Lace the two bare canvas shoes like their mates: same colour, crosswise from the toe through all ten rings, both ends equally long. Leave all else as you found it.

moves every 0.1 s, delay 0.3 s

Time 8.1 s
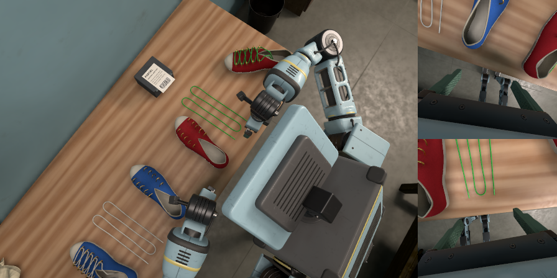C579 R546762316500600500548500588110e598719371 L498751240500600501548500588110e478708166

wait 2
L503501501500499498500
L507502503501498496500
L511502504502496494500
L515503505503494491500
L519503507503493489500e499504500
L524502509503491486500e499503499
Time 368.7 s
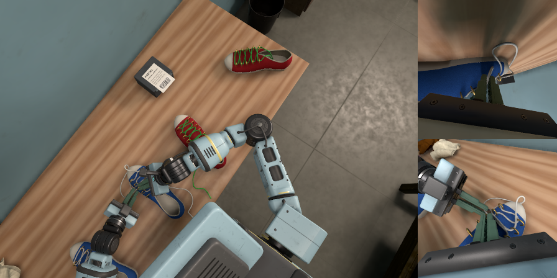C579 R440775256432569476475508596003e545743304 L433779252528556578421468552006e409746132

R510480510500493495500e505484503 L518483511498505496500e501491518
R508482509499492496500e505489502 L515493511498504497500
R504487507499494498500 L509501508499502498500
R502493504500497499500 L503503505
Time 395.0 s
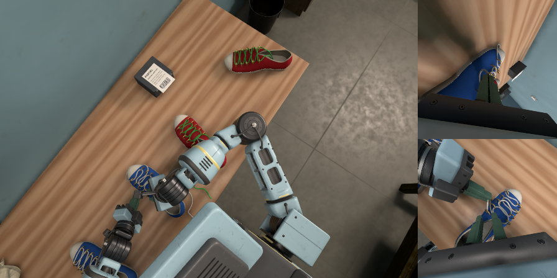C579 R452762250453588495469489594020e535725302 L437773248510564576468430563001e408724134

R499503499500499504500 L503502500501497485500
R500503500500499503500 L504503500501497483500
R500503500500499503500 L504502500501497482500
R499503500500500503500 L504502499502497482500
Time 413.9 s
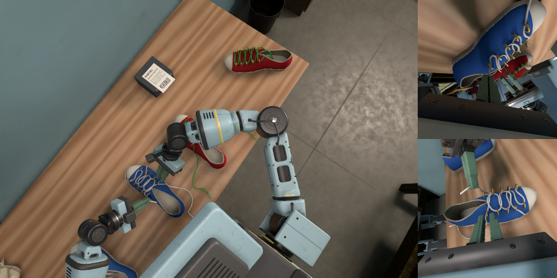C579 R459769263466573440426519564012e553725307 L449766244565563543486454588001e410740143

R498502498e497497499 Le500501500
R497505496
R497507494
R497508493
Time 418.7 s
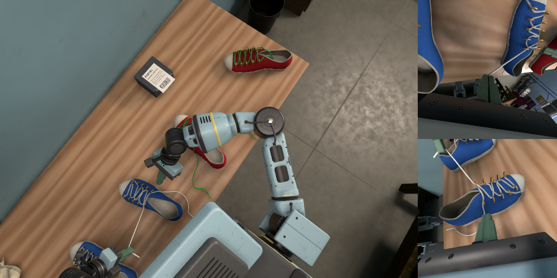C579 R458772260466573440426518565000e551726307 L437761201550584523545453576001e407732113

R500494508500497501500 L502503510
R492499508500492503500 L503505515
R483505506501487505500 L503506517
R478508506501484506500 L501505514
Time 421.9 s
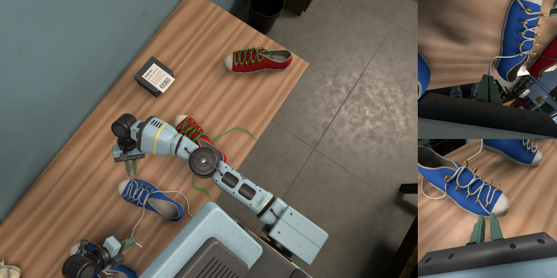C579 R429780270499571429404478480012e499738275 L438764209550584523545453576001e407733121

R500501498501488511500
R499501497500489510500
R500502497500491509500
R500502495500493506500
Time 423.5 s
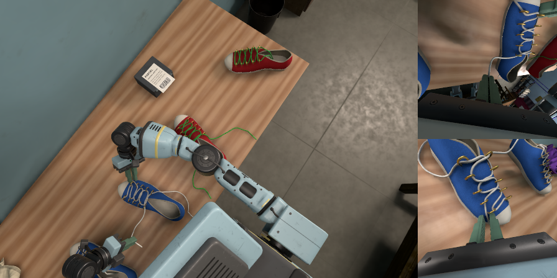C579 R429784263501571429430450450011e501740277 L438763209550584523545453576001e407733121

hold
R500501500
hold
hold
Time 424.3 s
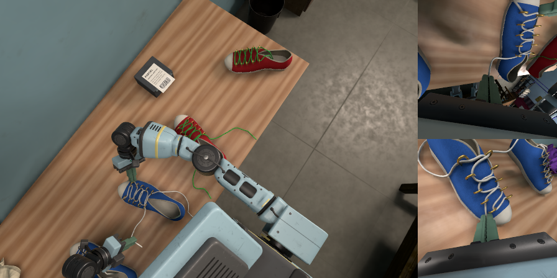C579 R429785263501571429430450449002e501740278 L438763209550584523545453576001e407733121

R493499502503493513500
R493499501503492514500
R493500501503492514500
R492499501504492514500
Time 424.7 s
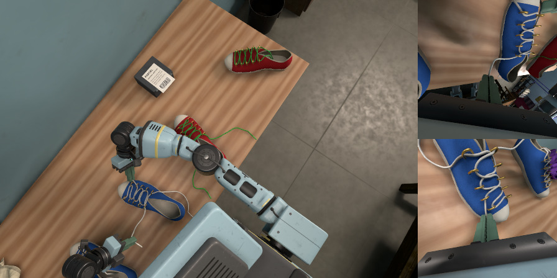C579 R427784264497573432441444443002e501740278 L438763209550584523545453576001e407733121

R494496501505494512500
R497492501506496508500
R500487500508499503500e507485509
R502483498510500499500e507479507
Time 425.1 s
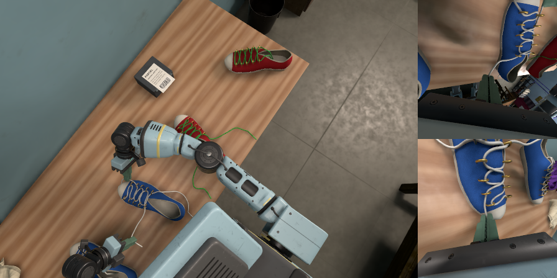C579 R424784265491575434459437434002e503740280 L438763209550584523545453576001e407733121

R502484493512499497500e500479501
R501489490513497496500e494481494
R500493487513496494500
R499498487513496491500
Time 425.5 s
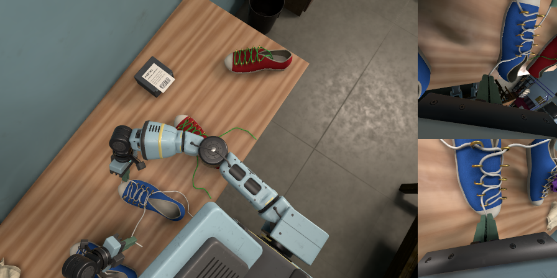C579 R424778264488583445465445424002e506734284 L438764209550584523545453576001e407733121

R497502487513497490500
R496505488513498491500
R498507492511499492500
R499509495508500493500
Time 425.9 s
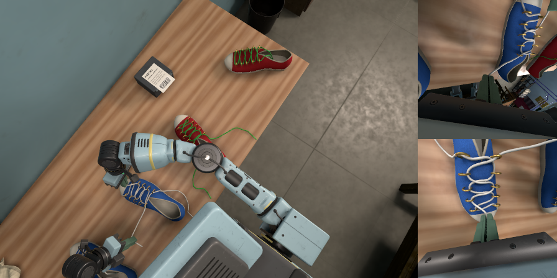C579 R424776259501593463464465413002e501727278 L438763209549584523545453576001e407733121

R499509497505500496500
R500507498504499498500
R500504499502500499500
hold
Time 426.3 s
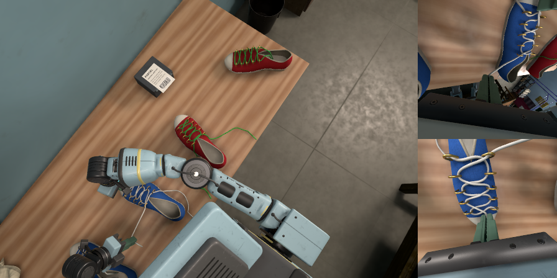C579 R423779256512597477462483409002e493726266 L438764209550584523545453576001e407733121

hold
hold
R501500502501501499500
R502501503503502498500
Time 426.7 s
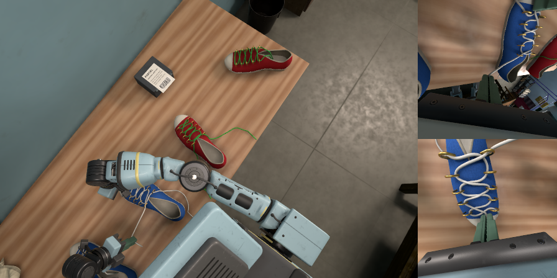C579 R423780255513597480462486408002e492726264 L438763209550584523545453576001e407733121

R503501504504504498500
R503501504505504498500
R503501504504503498500
R502501502502502499500
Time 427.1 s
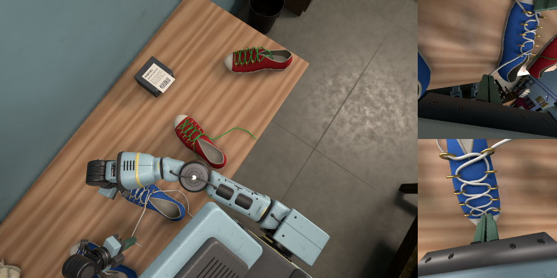C579 R423780256514597482460489409002e492726264 L438764209550584523545453576001e407733121

R501501501501501499500
hold
hold
hold
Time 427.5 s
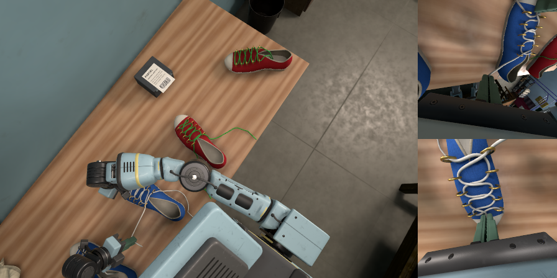C579 R424781258516598486456494410002e492726265 L438763209550584523545453576001e407733121

R500500500500500500510
R500500500500500500507
hold
hold
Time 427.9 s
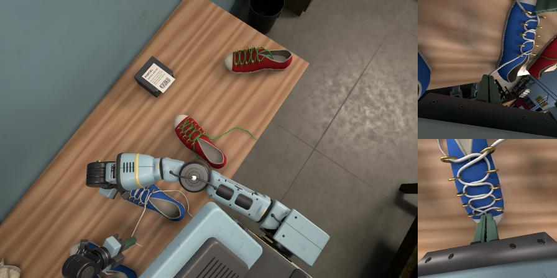C579 R424781258516598487455495411003e492726264 L438764209550584523545453576001e407733121

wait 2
R500501500
R501502499
R501503499
R501504500
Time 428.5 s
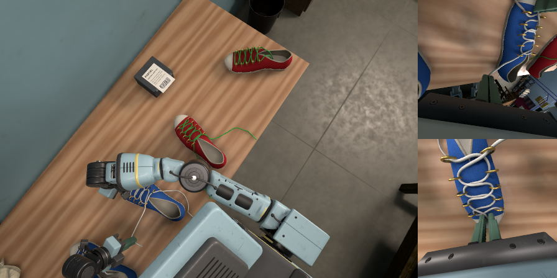C579 R424781258516598487455495411008e492726264 L438763209550584523545453576001e407733121

hold
hold
hold
L501499493
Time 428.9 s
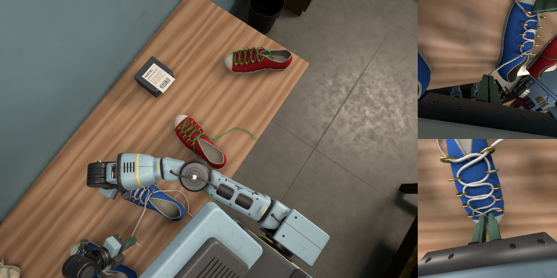C579 R424781258516598487455495411008e492726265 L438763209549584523545453576001e407733121

R500504499 L502498486500499501500
L503497481500499502500
L504496477501499503500
L504497475500499503500
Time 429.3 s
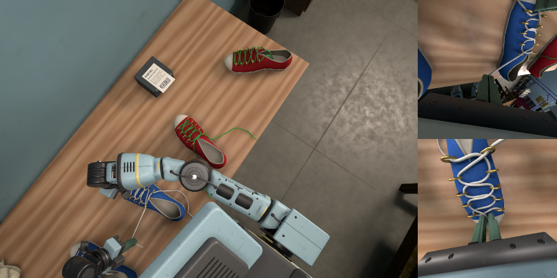C579 R425781258516598486455495411008e492726265 L439763207549584523545453576001e407733120

L504497475500499502500
L505497476500500502500
L505497476500499502500
L504496476500499502500e507493476
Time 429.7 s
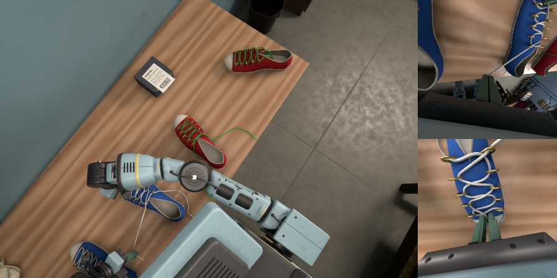C579 R425781258516598487455495411008e492726264 L440762198545586524545454576001e408733110

R500504500 L504496477500500502500
L503498482500500502500
L502499488
R500504500
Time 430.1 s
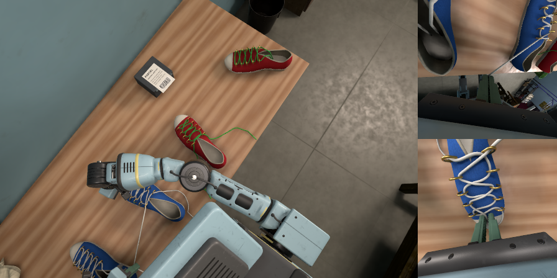C579 R425782258516598487455495411008e492726264 L443760186542587526546455577001e410731099

L500500499499500500500
hold
hold
R499496501 L499499497
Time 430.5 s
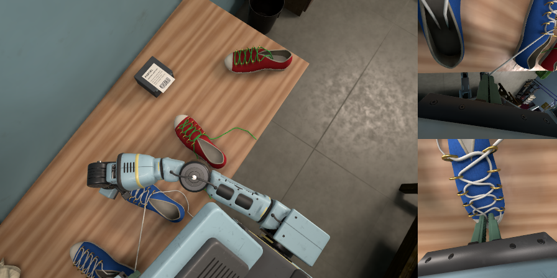C579 R424782258516598487455495411008e492726264 L444760182540588526547456577001e412730093

R499489502500501500500 L499498494
R500485502499504500500 L500498493
R502485501498507499504 L500498494
R506490501497511497500 L500499496
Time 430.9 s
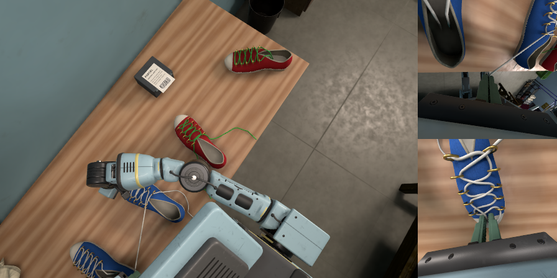C579 R424780258516598486455495411008e492726264 L443760181540588525546456577001e412730093

R509495500496515496500
R511497499495516495500
R511497499495517495500
R511497498495517495500
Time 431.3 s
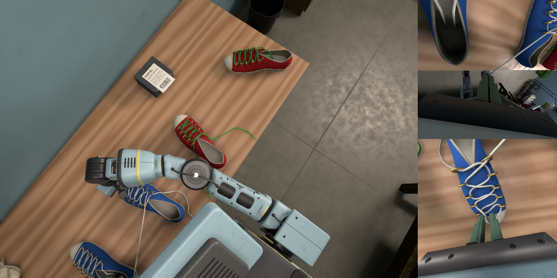C579 R426775258516597482446494416012e493724266 L443759179540588525547456577001e413730090

R511498499495517496500e514498519
R511498499495517496500
R511497499495517495500
R511497498495516495500
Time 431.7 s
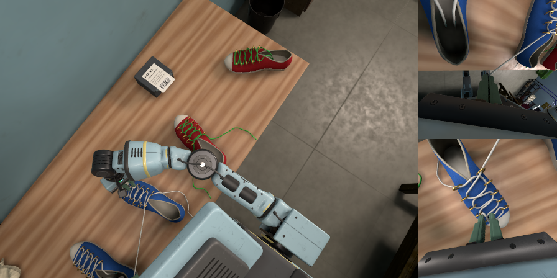C579 R431774257517594469424493436012e498724273 L443759179540588525547456577001e413730090

R511497499495516496500
R511497499495517496500
R512497499495517495500e519499517
R511497498495517495500e517497515
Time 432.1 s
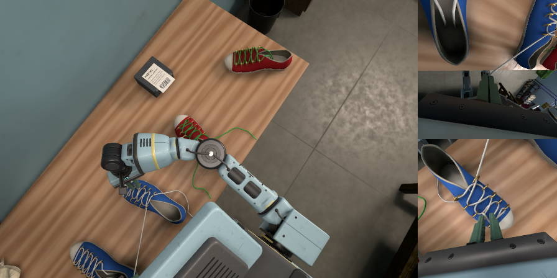C579 R435774257514591460411494455012e504724281 L443759179540588525547456577001e413730091

R511497498495516495500
R511497499495516496500
R511498499495517496500
R511497499495517495500
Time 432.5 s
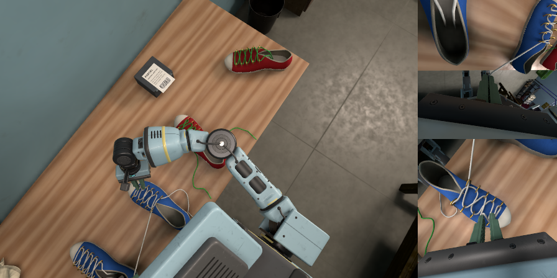C579 R441772256507586450401499484012e512724289 L443759179540588525547456577001e413730091

R511497499495517495500
R510497499495517496500e521497512
R511497499495516496500
R511496499495516496500
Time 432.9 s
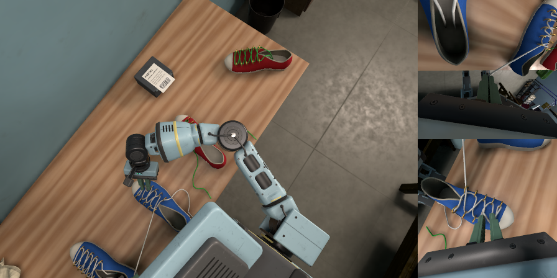C579 R446772255499582443401505510012e521725295 L443759179540588525546456577001e413730091

R510497499495516496500
R509498499496514496500
R507498499497511497500
R505498500497507498500
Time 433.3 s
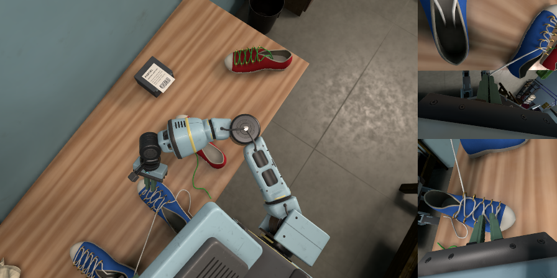C579 R450771255490579439406512531012e531724300 L443759179540588525546456577001e413730091

R503499500498505498500
hold
hold
hold
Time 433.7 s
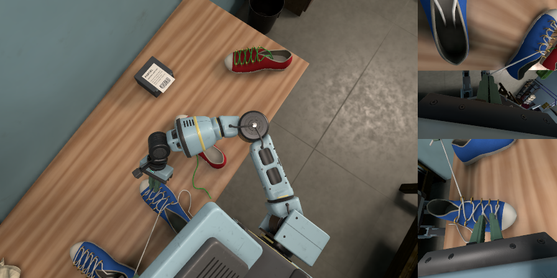C579 R454770254482576438414518547012e538725303 L443759179540588525546456577001e413730091

R501502500e500499500 L501501504
R500506500e501498500 L502502507
R499508500 L502502509
R499508500 L503502510
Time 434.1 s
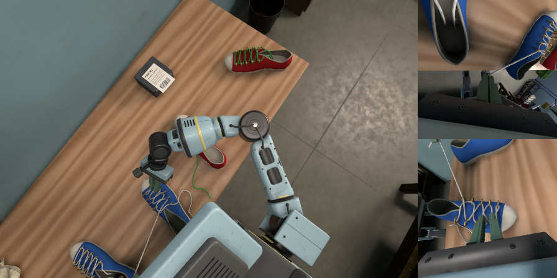C579 R454770254482576438414519548012e538725303 L443759179540588525547456577001e413730091

R499510501 L503503509
R498510502 L502502508
R497509501
R498508501500500500517
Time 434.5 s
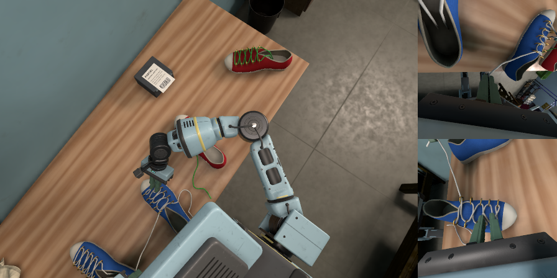C579 R454773254482576438414519548012e538725303 L444760183540588525547457577001e412731095

R499505500 L500500500
hold
hold
hold
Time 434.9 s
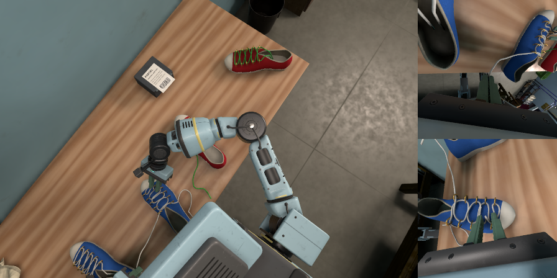C579 R453777255482576438414519548026e537727303 L445761185540588525546457577001e411731097

hold
R501494501
R502487501
R505481499500501500500
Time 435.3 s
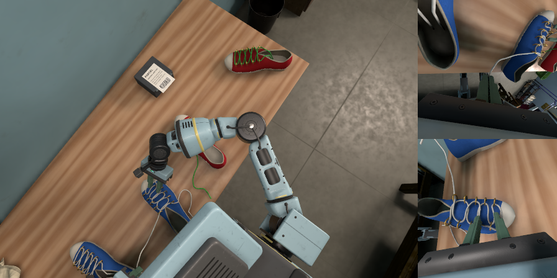C579 R453778255482576438414519548029e537727303 L445761185540588525547457577001e411731097

R509479497500503500483
R517486492500508501500e523488506
R526496488500513500500e533489508
R530500486500515500500e536490506
